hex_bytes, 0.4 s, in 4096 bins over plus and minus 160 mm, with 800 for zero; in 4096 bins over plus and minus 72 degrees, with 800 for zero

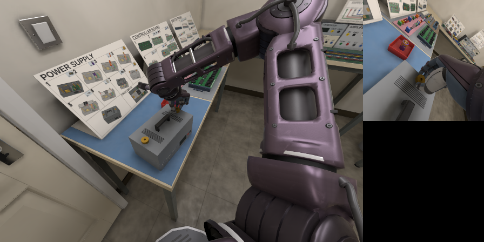R -19 353 410, 0 100 0, 47 0 88, 17, tips 12 24 104, 20 53 105, 5 54 105, -9 35 47, -18 35 43. Base. Head -31 46. Camera 482, 0 72 70, 100 0 0

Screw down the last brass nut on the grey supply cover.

8068047FF8038025E8C647DF75182F80887581C801874821800800800800800800800800800800800
